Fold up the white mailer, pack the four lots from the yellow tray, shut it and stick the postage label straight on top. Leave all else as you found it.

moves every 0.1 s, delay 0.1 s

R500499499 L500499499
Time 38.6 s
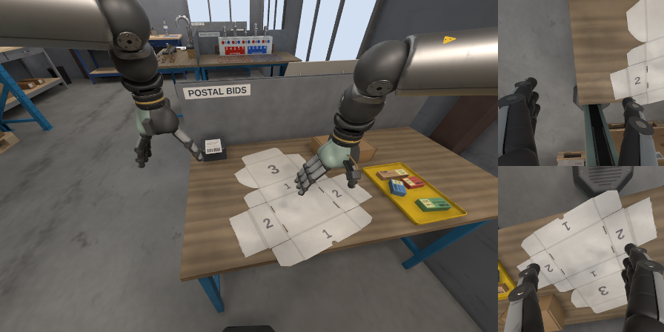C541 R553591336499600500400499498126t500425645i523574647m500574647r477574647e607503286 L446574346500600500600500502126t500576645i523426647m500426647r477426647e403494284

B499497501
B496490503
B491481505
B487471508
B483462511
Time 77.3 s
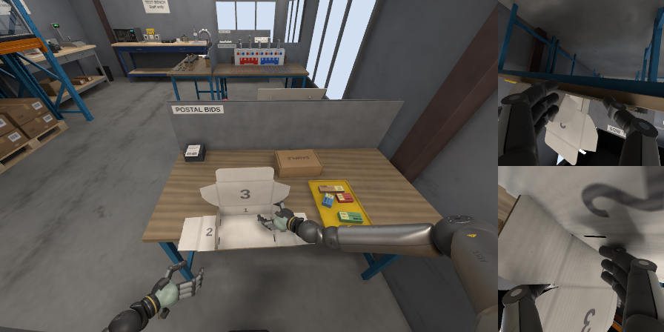C541 R522673369446549568444540427069t500453645i523535646m500539646r477540646e613589293 L444685312551541576415512551069t500544645i523458646m500457647r477457647e366594255

L499501513501499498500
L499500520
L499500524t500501500
L500498524501501502500i500499500m500499500
L500498519502501504500e502497511
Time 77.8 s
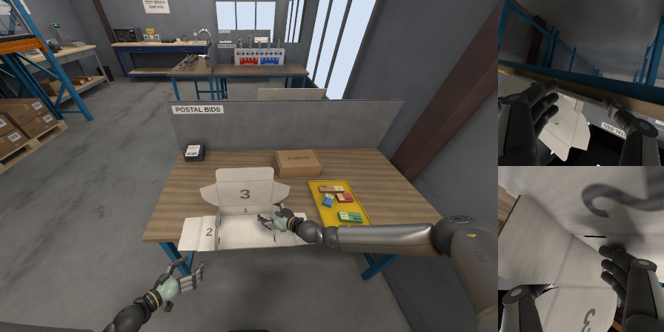C541 R522673369446549568444540427069t500453645i523535646m500539646r477540646e613589293 L443686319552537577415517549070t500544645i523457646m500457647r477456647e368597257

L500495511502501507500t500502500i500498500m500498500r500498500
L501490504503502511500t500501500i500499500m500499500r500499500
L502485501504503514500t500504500i500497500m500497500r500497500
L504480500504504516500t500502500i500499500m500499500r500499500
L505478500504504516500t500505500i500496500m500496500r500497500
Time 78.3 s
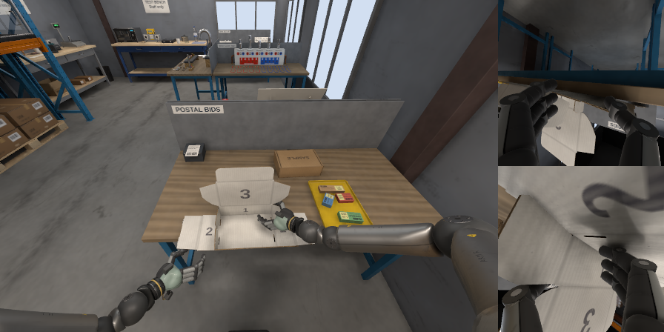C541 R522673369446549568444540427069t500453645i523536646m500539646r477540646e613589293 L443682325548540578415501552073t500546645i523456646m500455647r477455647e366593259

L505479501504505515500t500503500i500499500m500499500r500499500
L506482500503507514500t500506500i500496500m500496500r500496500
L506483499501508512500t500503500i500499500m500499500r500499500
L508484499501508511500t500507500i500496500m500496500r500496500
R502506496t500503500 L510484500501508511500t500504500i500499500m500499500r500499500
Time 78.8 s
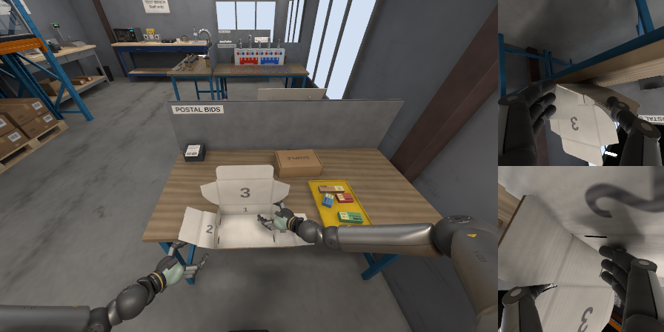C541 R522673369446549568444540427069t500453645i523536646m500539646r477540646e613589293 L446672325544549575424476560081t500551645i523452647m500452647r477452647e362585258

L512486500502507510500t500506500i500496500m500496500r500496500
L512489500503505509500t500503500i500499500m500499500r500499500e501496508
L515491501504503508500t500505500i500496500m500496500r500496500
L518492503506502508500t500503500i500499500m500499500r500499500
L519494503507501507500t500505499i500496500m500496500r500496500
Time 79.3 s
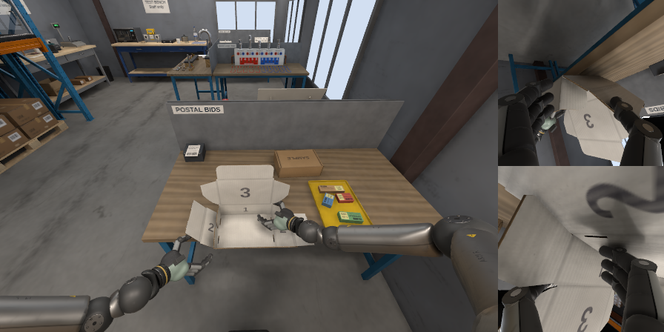C541 R522673369446549568444540427069t500453645i523536646m500539646r477540646e613589293 L452666325543553573437460566089t500556645i523449647m500449647r477449647e362582261

Rt500502500 L519494503508500507500t500502499i500499500m500499500r500499500
L517494504507500506500t500504499i500496500m500496500r500496500
L515494505505500504500t500502500i500499500m500499500r500499500
L512495506505500503500t500504500i500496500m500496500r500496500
L511495505504500503500t500501500i500499500m500499500r500499500
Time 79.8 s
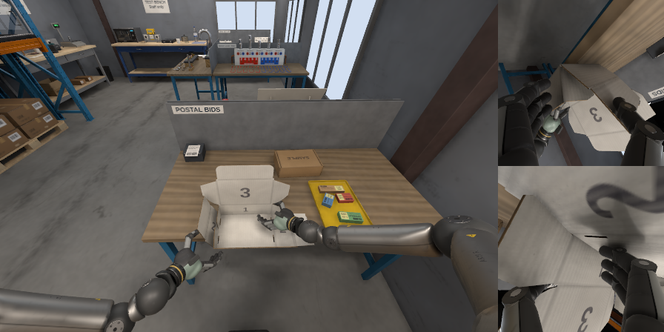C541 R522673369446549568444540427069t500453645i523536646m500539646r477540646e612589293 L461663327538548579442445561097t500560644i523446647m500446647r477446647e368591267

L510496505504499503500
L510495506504499503500t500497501m500499500
L510496506504500504500t500496501i500503500m500503500
L510497505504501504500t500490501m500502500r500503500
L510497504503504508500
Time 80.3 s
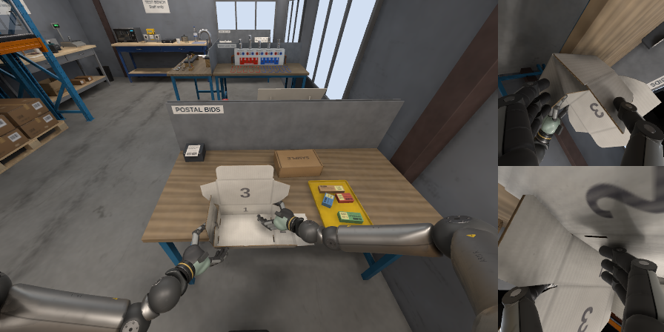C541 R522673369446549568444540427069t500453645i523536646m500539646r477540646e612589293 L466661331534544583445438556098t500560645i523445647m500444647r477444647e374597270

L510496503502507512500r500504500e503495512
L510497503502510514500i500501500m500501500r500504500e502491514
L509498502501510515500i500502500m500502500r500504501
L506498501501507511500t500498500r500504501
Lt500498500i500502500m500503500
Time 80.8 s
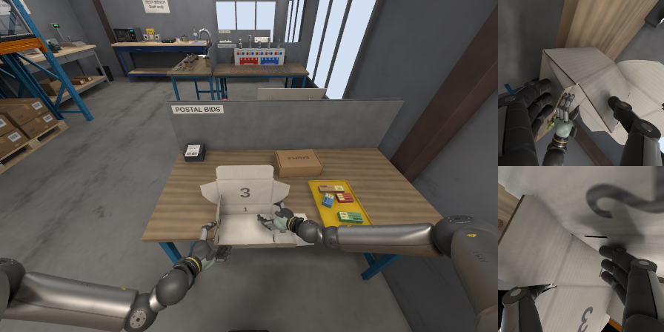C541 R522673369446549568444540427069t500453645i523536646m500539646r477540646e613589293 L471659332535548580468426559088t500552645i523447647m500446647r477448647e376595275

L502499499500501501500t500497500i500503500r500503500
Lt500497500i500504500
Lt500496500m500502500r500503500
L504500501498504504500i500504500m500502500r500503500
L508501503495508510500t500496500m500502500
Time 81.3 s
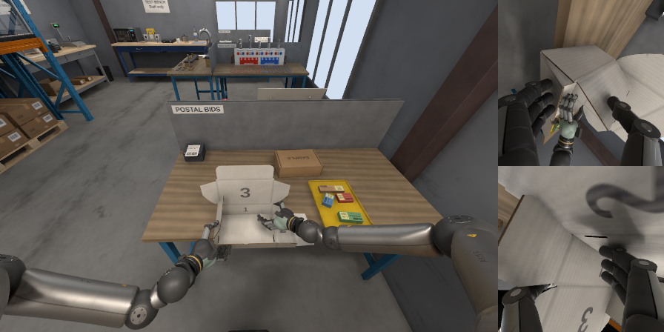C541 R522673369446549568444540427069t500453645i523536646m500539646r477540646e613589293 L472659332535549580472424559084t500551645i523449647m500449647r477451647e376595276

L509502505493510513500t500496500i500504500m500502500r500501500
L509502506492511514500t500497500i500505501m500502500
L508503504491511513500t500497500m500502500r500501500
L507503503490510513500m500502500
L506504502489508513500t500497500i500504500m500502500e515476531
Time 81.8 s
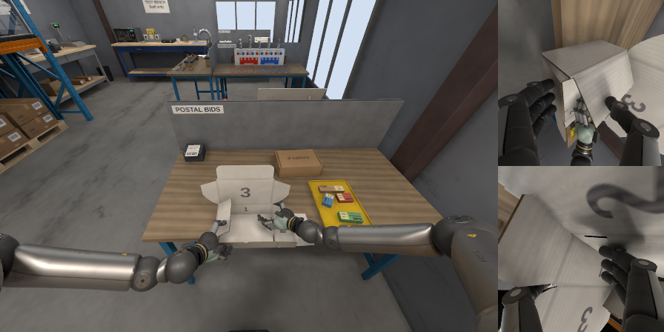C541 R522673369446549569444540427069t500453644i523536646m500539646r477540646e613589293 L476661334536566567499429570078t500547645i523452647m500452647r477453647e375584283

L505505502487506512500i500504500m500502500r500502500e524478536
L503506503485505511500t500497500m500502500e528482534
L502506503484504511500i500504500m500502500r500502500
L501506503483502510500t500495500m500504500r500504500
L500506502482500508500t500494500i500504500m500505500r500505500
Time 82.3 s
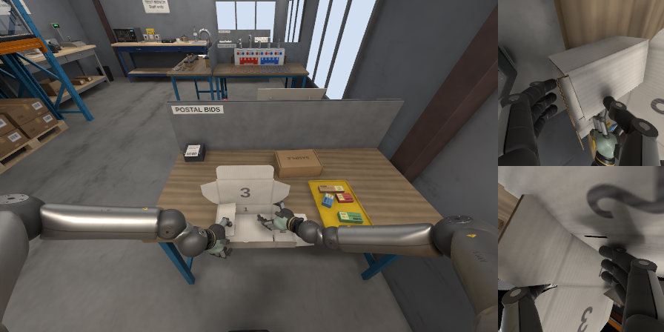C541 R522673369446548569444540427069t500453644i523536646m500539646r477540646e612589293 L478664335527585545521449583072t500544645i523456647m500454647r477455647e386575299

L499507502481499507500t500493500i500504500m500506500r500505500
L499507503481498507500t500492499i500505499m500506499r500506499
L499507503481497506500t500491499i500506499m500506499r500506499
L499507502481496505500t500490499i500507499m500506499r500506499
L498506502481495504500t500489499i500507500m500506500r500506500
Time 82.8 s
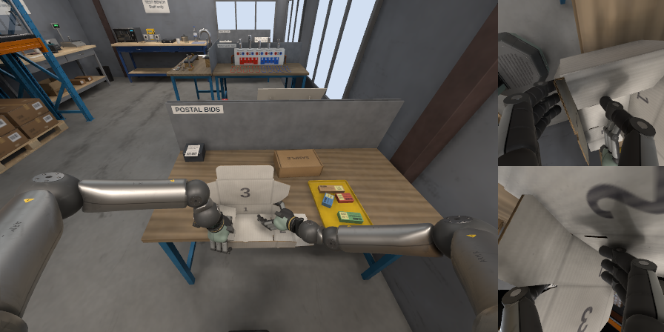C541 R521673369446548569444540427069t500453644i523536646m500539646r477540646e612589293 L477667336515598515524481595059t500538644i523461646m500462646r477462646e400571309

L497505502482494504500t500489499i500507500m500507500r500507500
L496505502486495504500t500489498i500508499m500507499r500507499
L496504501490499504500t500489498i500508499m500507499r500507499
L495503499496504503500t500494499m500504500r500504500
L495502498501507503500t500501501i500503501m500501501r500501501
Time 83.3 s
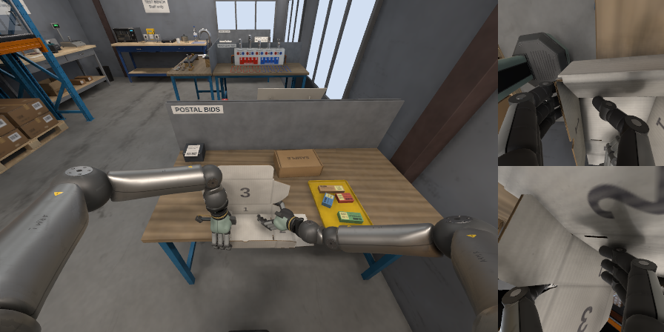C541 R521673369446548569444540427069t500453644i523536646m500539646r477540646e612589293 L476670336507599488517510598037t500525643i523469646m500471645r477471646e411571313

L495502497503509503500t500511502i500496501m500495501r500494501
Rt500501500 L495501497504509503500t500507502i500500501m500499501r500499501
Rm500501500 L495501497504510503500t500510502i500497500m500497500r500496500
Rr500501500 L494501498504512503500i500501500m500500501r500499500
L494501499504513504500t500510501i500496500m500496500r500496500
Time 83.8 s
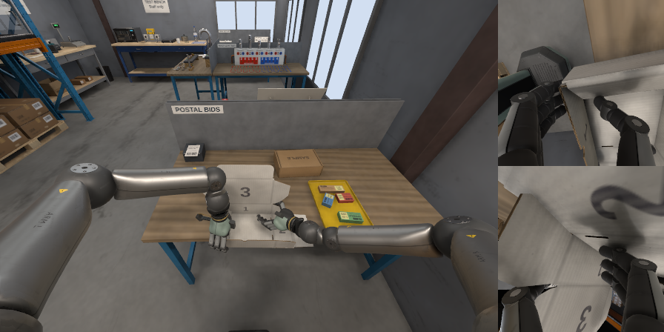C541 R521673369446548569444540428069t500453644i523536646m500540646r477540646e612589293 L474671335500600492532507595042t500530644i523470647m500470646r477470647e412570314

Rt500503500 L493501499505514504500t500507501i500499500m500499500r500499500
Rm500499500r500499500 L493501499505514504500t500509500i500496500m500496500r500497500
L492501499504514503500t500506500i500498500m500499500r500499500
L493501500504515504500t500508500i500495500m500495500r500495500e502492502
Rr500500501 L493501500505515504500t500505500i500497500m500497500r500497500
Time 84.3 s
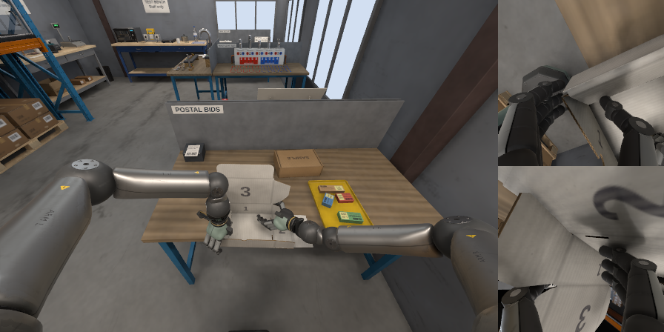C541 R521673369446548569444540428069t500453644i523536646m500540646r477540646e612590293 L471671335493600501552503585054t500539645i523467647m500467647r477467647e413568315

Rm500501500r500501500 L495501501505515503500t500506500i500494500m500494500r500494500
L496501501505516503500i500497500m500496500r500496500
Rt500501501 L497501503505516502500t500507499i500494500m500494500r500494500
L497502506506517502500t500504500i500497500m500497500r500496500
L497502508506518502500i500497500
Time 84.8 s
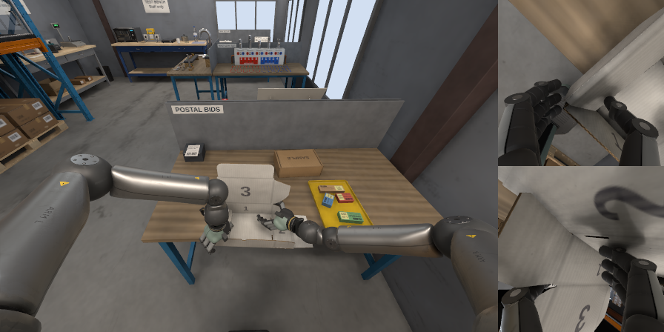C541 R521673369446548569444540428069t500453644i523536646m500540646r477540646e612590293 L468672336490598514577499564068t500546645i523461647m500461647r477461647e413565315

Rt500503500m500499500r500499500 L497502509505517502500t500503500i500501500m500501500r500501500
Rt500507500i500502500m500498500r500498500 L498502508505517502500t500495500i500502500m500502500r500503500
Rt500510500i500501500m500496500r500496500 L498501507505516502500t500492500i500503500m500503500r500504500
Rt500508500m500497500r500497500 L499501506503514501500i500503500r500503500
L500501506502513500500t500493500i500503500m500503500r500503500
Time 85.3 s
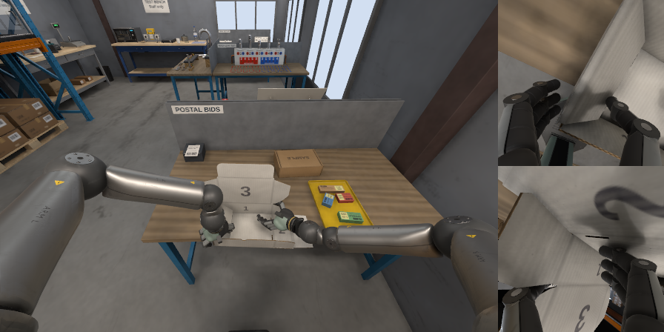C541 R521673369446548569444540428067t500454645i523536646m500539646r477539646e612589293 L467673341493596527593497536069t500547645i523461647m500461647r477461647e411563315

Rt500503500 L500501505501511499500t500494500i500504500m500503500r500503500
Rt500501500i500502501m500501500r500501500 L501501504500510499500t500494500i500504500m500504500r500504500
Ri500503501 L501501504500511499500t500494500i500504500m500504500r500504500
L501501504500511499500t500495500i500504500m500504500r500504500
Rt500501500m500501500 L501501503500510499500t500495500i500504500m500504500r500504500
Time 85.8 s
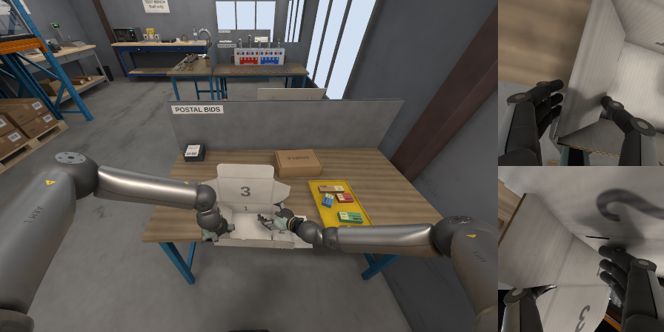C541 R521673369446548569444540428064t500456645i523535646m500537646r477538646e612589293 L468673344500596529599496514057t500540645i523465647m500465647r477465647e408562314

Rr500501500 L500502502500509499500t500495499i500504499m500504499r500504499
Rt500500501 L500504501498506500500t500495499i500504499m500504499r500505499
Rm500501500 L499506501495502502500t500495500m500504500
Rt500501500 L499506500494500503500i500503500r500505500
L500505500494500503500t500496500i500503500m500503500
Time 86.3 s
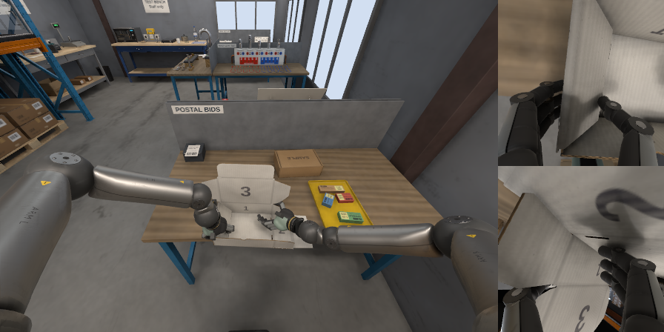C541 R522673369446548569444540428066t500454645i523535646m500538646r477538646e612589293 L468675346503597526600496501047t500535644i523470646m500470646r477469646e407562313

L499504500494500503500t500496500i500503500m500504500r500505500
L499504499495500503500t500495500i500504500m500505500r500506500
L498504499496500504500t500494499m500505499r500506499
L498503499496500504500t500493499i500505500m500506499r500506499
L497503499496500504500t500493499i500505500m500506499r500507499
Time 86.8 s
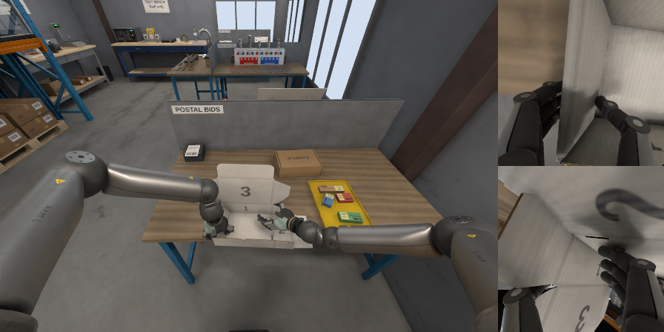C541 R521673369446548569444540427067t500454645i523534646m500538646r477539646e612589293 L467677346498599516600502501038t500530644i523475646m500474646r477473646e412563315

L496503499496499504500t500492498i500505499m500506499
L496501499497500502500t500492498i500505499m500506499r500507499
L497499500499500498500t500491498i500505499m500506499r500506499
L498498500500500496500t500491498i500505499r500506499
Rt500501500 L498497499500500496500t500490498i500505499m500506499r500506499
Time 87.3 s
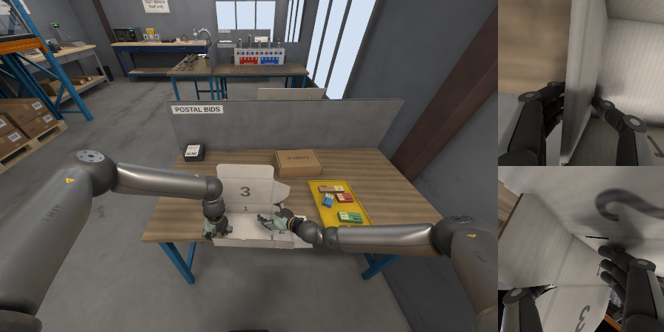C541 R521673369446548568444540427067t500454645i523535646m500538646r477539646e612589293 L465678345494599510600506501026t500524643i523481645m500481645r477480645e414563316

L499497499500500497500t500490497i500505499m500506499r500507499
L499498500t500488497i500505499m500506499
Lt500487496i500506499m500507499r500507499
Lt500486495m500507498r500508498
Lt500485495i500507498m500508498r500509498
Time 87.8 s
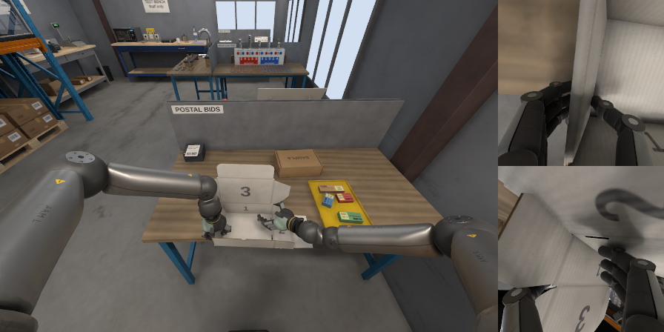C541 R521673369446549568444540427067t500454645i523534646m500538646r477539646e612589293 L465678345498599510600502501023t500523644i523483645m500482646r477481646e412563315

Lt500484494i500508497m500509497r500510497
Lt500483494
Lt500482493i500509497m500510497r500510497
hold
Lt500481493i500510497m500511497r500511497
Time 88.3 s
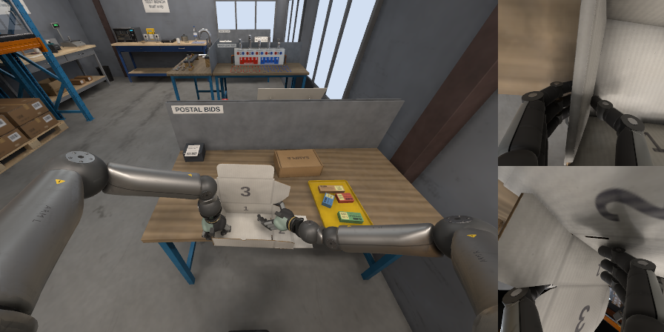C541 R521673369446549568444540427067t500454645i523534646m500538646r477539646e612589293 L465678346498599510600502501021t500522644i523484645m500483646r477482646e412563315

Lt500481492m500511496r500512496
Lt500481492i500511496m500512496r500512496
L502499499501500499500t500481492i500511496m500512496r500513496
Lt500482492i500512496m500513496r500513496
Lr500513496
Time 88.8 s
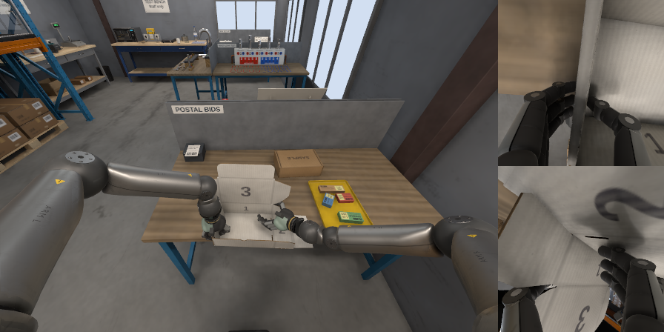C541 R522673369446549568444540427067t500454644i523534646m500538646r477539646e613589293 L465678345498599511600502501011t500516643i523488645m500487645r477486645e411563315

Lt500485493i500512496m500512496r500512496
Li500511496m500512496r500512496
Lt500487494
hold
Lt500486494
hold
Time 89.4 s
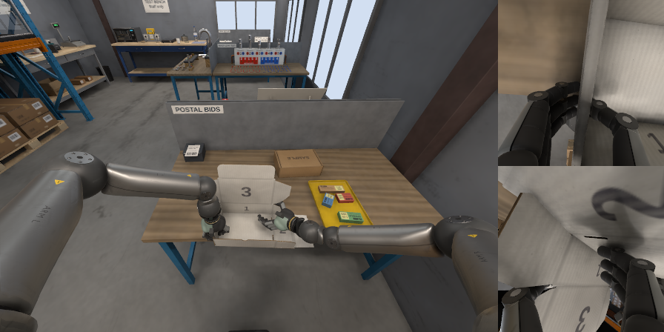C541 R522673369446549568444540427068t500453644i523533646m500538646r477539646e613589293 L465678345498599511600502501004t500512642i523491645m500490645r477489645e411563315

Lt500489496i500508497m500508497r500508497
Lt500496498i500503499m500503499r500503499
Lt500501500i500500499m500500499r500500499
Li500499500m500499500r500499500
L502498500t500501500
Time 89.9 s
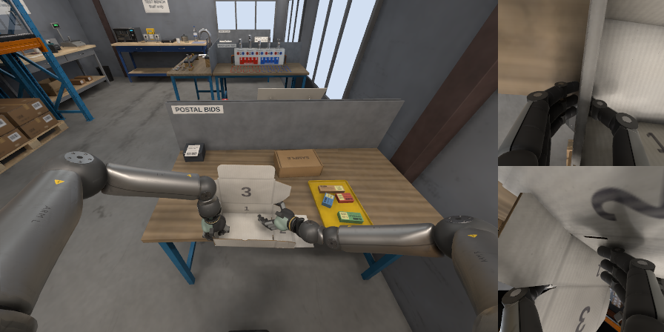C541 R522673369446549569444540427068t500453644i523533646m500538646r477539646e613589293 L465678345498599511600502501007t500513642i523489645m500489646r477488646e411563315

Lt500501500i500500499m500500499r500500499
Lt500503499i500499499m500499499r500499499
hold
Lt500501499
Lt500499500
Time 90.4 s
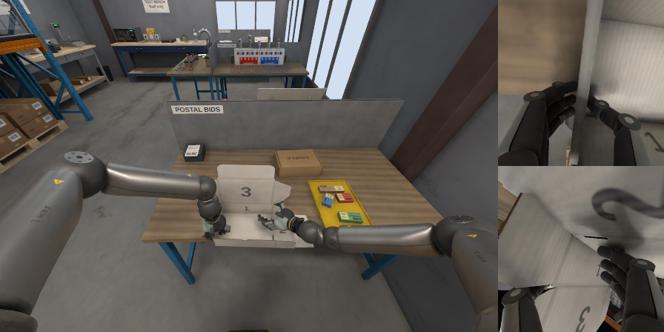C541 R522673369446549569444540427068t500453644i523533646m500538646r477539646e612589293 L465677346499599511600501501012t500515642i523487645m500486645r477485646e411563315

L501497500499500501500t500500501i500499499m500500499r500500499
L504487502497500503500t500504502i500494500m500495500r500495500
L507476504494500505500i500494501m500494501
L506469504494500504500t500506502i500492501m500493501r500494501
L504467503495499503500t500506502i500494502m500494501r500496501e511479503
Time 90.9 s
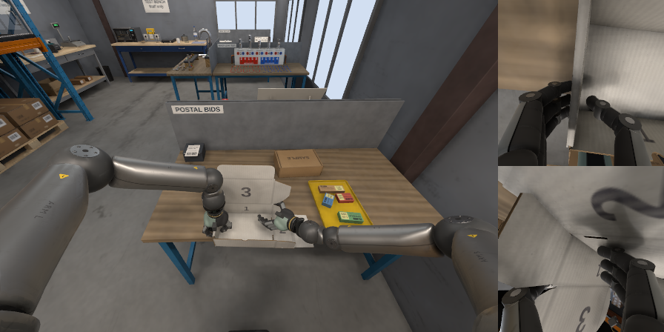C541 R522673369446549568444540427068t500453644i523533646m500538646r477539646e613589292 L467671347494600505600506501021t500518643i523480646m500480646r477479646e415560316

L501469503496499501500i500495501r500497501e506479502
L500474502497500499500i500499501
L501483500498500493500i500501500m500501500r500501500
L503490500500500488500i500502500m500502500r500502500
L506494500500500484500t500501500i500502500
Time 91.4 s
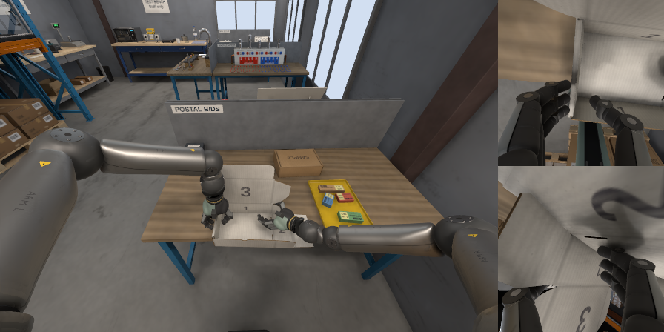C541 R521673369446549568444540427068t500453644i523533646m500538646r477539646e612589293 L468658348499600500600501501029t500523645i523476647m500476647r477476647e414550316

L509494500500500483500m500502500r500502500
L509495500500500484500
L506497499500500486500
L502499499501500487500
L499503499500500487500
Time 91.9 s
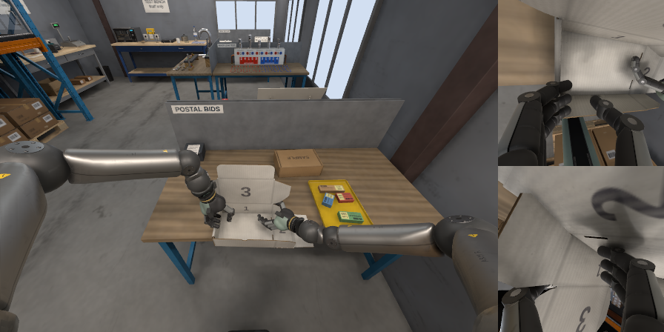C541 R522673369446549568444540427068t500453644i523533646m500538646r477539646e613589293 L473655348527596500596473501028t500524645i523478647m500478647r477478647e400554310

L497507499500500486500
L497510500500500487500
L496512499500500492500
L497512499
L498514499500499499500
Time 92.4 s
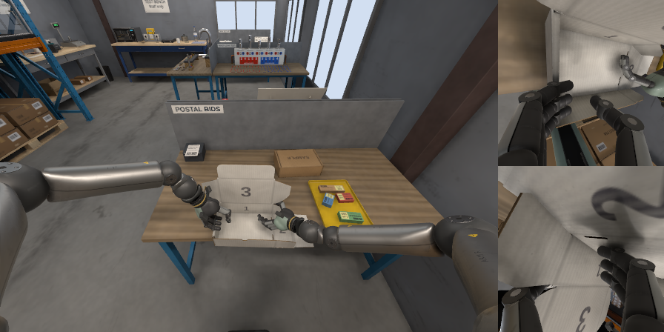C541 R522673369446549569444540427068t500453644i523533646m500538646r477539646e613589293 L473659348545589500589455500026t500524645i523480646m500480646r477480646e390561304

L498518499m500497501
Li500494501m500495501r500495501
L498516498i500492502m500492502r500493502
Li500490503m500490503r500491503
L499515498i500488504m500489504r500489503
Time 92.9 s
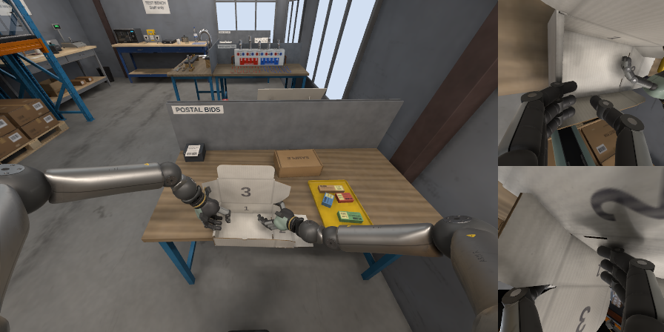C541 R522673370446548569444541428068t500453644i523533646m500538646r477539646e612589294 L472660349544590501590456501021t500524645i523485644m500485644r477485645e389562305

Li500486504m500487504r500488503
L498519498i500485504m500486504r500487503
L497523498i500485504m500485504r500486504
Li500483504m500484504r500485504
Li500482504m500483504r500484504
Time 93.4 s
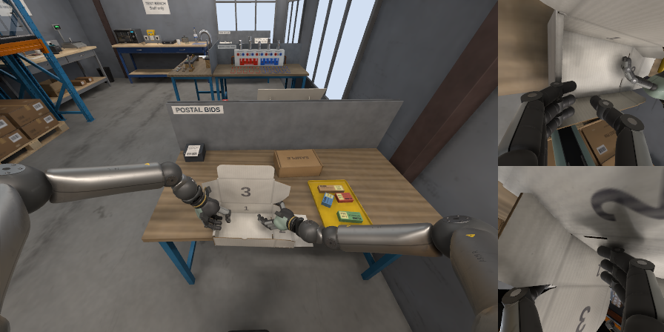C541 R522673370446548569444541428068t500453644i523533646m500538646r477539646e612590295 L472660350544590502590456501022t500524645i523484645m500484645r477484645e389562306

Li500481504m500482504r500483504
L497521498i500480504m500481504r500482504
L497510498i500479504m500480504r500481504
L498499498i500479504m500481504r500481504
L498494498500500499500m500483503
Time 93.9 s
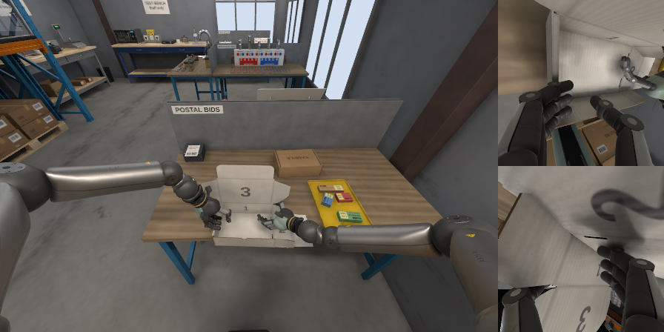C541 R521673370446548569444540427068t500453644i523533646m500538646r477539646e611589294 L473659349544590501590456501029t500524645i523477647m500477647r477477648e390561305

L499492498501500501500i500487501m500488501r500490501
L504495499503499506500i500493500m500494500r500496500
L510499501505499510500t500499500i500502499m500503499r500504498
L519502505507499514500i500509498m500509498r500511498
L525505507508498518500t500498500i500511498m500510498r500510498
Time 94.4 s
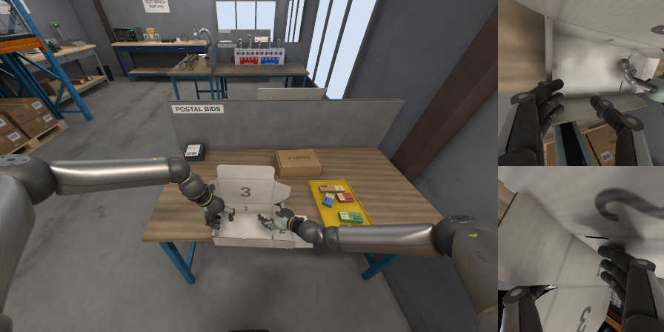C541 R522673369446549569444540427067t500454644i523534646m500538646r477539646e613589293 L476657349534594506594466500039t500523645i523466649m500466649r477467649e393558307

L525506507509498518500i500509498m500509498r500509498
L519508506509499516500t500499500i500507499m500508499r500507499
L510512503506499512500t500498499i500502499m500502499r500502499
L504518500504499508500t500493498i500503499m500503499r500504499e530505508
L500529499t500500501i500502500m500502500r500502500e517515503
